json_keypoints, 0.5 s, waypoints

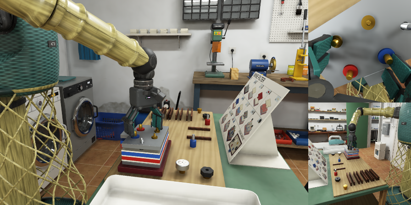R 658 -253 974, 0 -2 -100, -74 -67 1, 98. Base. Camera 793 -949 1266, -14 95 -27, 99 14 0
{"arm": {"points": [658.4, -251.0, 1093.8, 701.8, -213.6, 972.9, 614.3, -292.7, 974.6]}, "base": [0.0, 0.0, 0.000]}

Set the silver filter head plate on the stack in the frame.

{"arm": {"points": [657.0, -258.0, 1105.0, 694.4, -221.0, 986.1, 620.3, -288.1, 984.0]}}
